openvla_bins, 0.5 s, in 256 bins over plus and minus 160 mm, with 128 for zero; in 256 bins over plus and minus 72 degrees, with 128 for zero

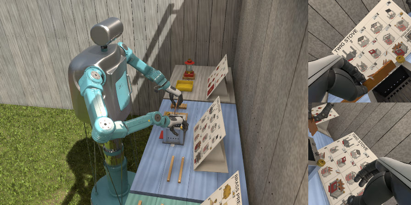R 148 165 1455, 35 74 58, 85 -51 14, 32, tips 16 23 124, 24 71 125, 6 70 125. L 146 17 1686, 12 87 48, -97 1 23, 0, tips 15 -41 124, 24 -53 126, 6 -53 125. Base. Camera 1073, -3 -87 -50

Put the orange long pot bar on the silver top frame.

128 128 128 128 128 128 86 128 128 128 128 128 128 128 128 128 119 161 111 128 128 128 0 128 128 128 128 128 128 128 128 128 128 128 128
